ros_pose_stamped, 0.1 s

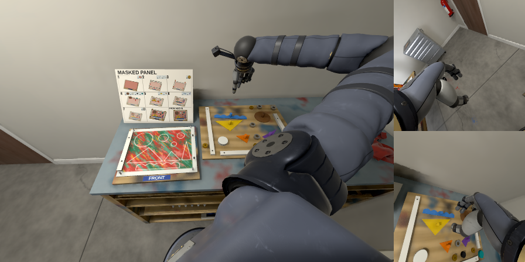R 380 -598 1134, 1 0 -100, 35 -94 0, 35, tips 15 21 124, 24 72 125, 6 72 125, -10 40 66, -21 39 60. L 542 403 1184, -7 -3 -100, -85 -52 8, 52, tips 15 -13 124, 24 -80 125, 6 -80 125, -10 -40 66, -21 -40 59. Base. Head -46 49. Camera 104 -56 1498, 46 -47 -75, -72 -70 0
right_pose: {position: {x: 0.3800, y: -0.5982, z: 1.1343}, orientation: {x: -0.984, y: -0.176, z: -0.003, w: 0.002}}
right_gripper: {position: 0.0353}
right_thumb: {thumb_x: 0.0150, thumb_y: 0.0213, thumb_z: 0.1241}
right_index: {index_x: 0.0240, index_y: 0.0716, index_z: 0.1255}
right_middle: {middle_x: 0.0061, middle_y: 0.0717, middle_z: 0.1251}
right_ring: {ring_x: -0.0097, ring_y: 0.0402, ring_z: 0.0661}
right_little: {little_x: -0.0211, little_y: 0.0387, little_z: 0.0598}
left_pose: {position: {x: 0.5416, y: 0.4033, z: 1.1835}, orientation: {x: 0.872, y: -0.488, z: -0.022, w: 0.031}}
left_gripper: {position: 0.0517}
left_thumb: {thumb_x: 0.0147, thumb_y: -0.0135, thumb_z: 0.1241}
left_index: {index_x: 0.0235, index_y: -0.0804, index_z: 0.1254}
left_middle: {middle_x: 0.0062, middle_y: -0.0800, middle_z: 0.1251}
left_ring: {ring_x: -0.0103, ring_y: -0.0399, ring_z: 0.0659}
left_little: {little_x: -0.0212, little_y: -0.0395, little_z: 0.0593}
base: {forward: 0.0000, left: 0.0000, turn_left: 0.000}
head: {pan: -0.802, tilt: 0.855}

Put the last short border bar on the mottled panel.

right_pose: {position: {x: 0.3377, y: -0.6437, z: 1.1175}, orientation: {x: -0.998, y: -0.063, z: 0.000, w: -0.001}}
right_gripper: {position: 0.0358}
right_thumb: {thumb_x: 0.0148, thumb_y: 0.0212, thumb_z: 0.1241}
right_ring: {ring_x: -0.0097, ring_y: 0.0403, ring_z: 0.0661}
right_little: {little_x: -0.0209, little_y: 0.0386, little_z: 0.0598}
left_pose: {position: {x: 0.5417, y: 0.4029, z: 1.1834}, orientation: {x: 0.872, y: -0.488, z: -0.022, w: 0.031}}
left_gripper: {position: 0.0515}
left_thumb: {thumb_x: 0.0148, thumb_y: -0.0132, thumb_z: 0.1242}
left_index: {index_x: 0.0235, index_y: -0.0805, index_z: 0.1255}
left_ring: {ring_x: -0.0104, ring_y: -0.0401, ring_z: 0.0655}
left_little: {little_x: -0.0211, little_y: -0.0398, little_z: 0.0592}
head: {pan: -0.800, tilt: 0.855}
